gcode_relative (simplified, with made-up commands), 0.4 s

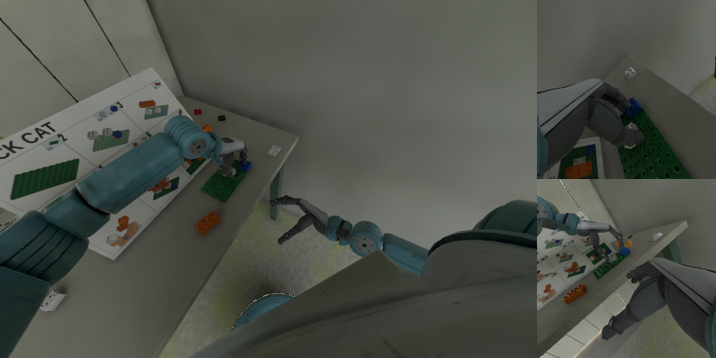R 354 -139 5, 24 91 -34, 96 -27 -5, 96, tips 15 -12 123, 21 106 124, 4 106 125. L 557 -94 41, 0 1 -100, -57 82 0, 53, tips 15 -13 125, 21 -80 126, 4 -81 126. Base. Camera 184 -30 485, 53 -25 -81, -43 -90 0

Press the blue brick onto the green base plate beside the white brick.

T2 G91 G1 X0.7 Y-0.7 Z2.1 A-0.8 B-0.4 C0.1 S55.5
T2 M100 (index) -0.1 0.1 -0.9
T2 M100 (middle) 0.0 2.0 -1.5
